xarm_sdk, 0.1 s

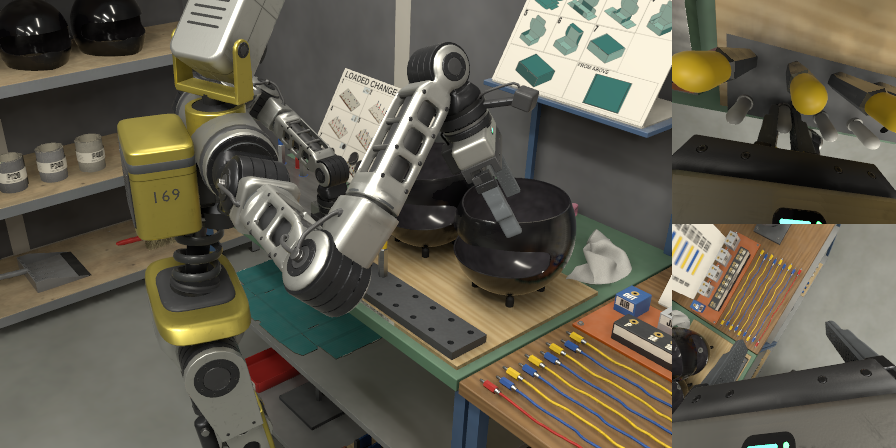R 337 -475 486, 43 -25 -87, -50 -86 0, 110. L 317 197 51, 0 0 -100, 29 -96 0, 17. Base. Camera -184 -1278 954, 29 84 -47, 94 -33 -2
right.set_servo_cartesian([337.4, -475.1, 485.9, -179.9, -29.9, -30.2])
right.set_gripper_position(850)
left.set_servo_cartesian([316.6, 196.9, 51.4, 179.8, 0.0, 16.7])
left.set_gripper_position(130)
base.move(0.0, 0.0, 0.0)

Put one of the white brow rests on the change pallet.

right.set_servo_cartesian([337.5, -474.9, 485.7, -179.9, -29.8, -30.2])
left.set_servo_cartesian([316.1, 197.6, 63.4, 180.1, 0.0, 16.8])
left.set_gripper_position(0)
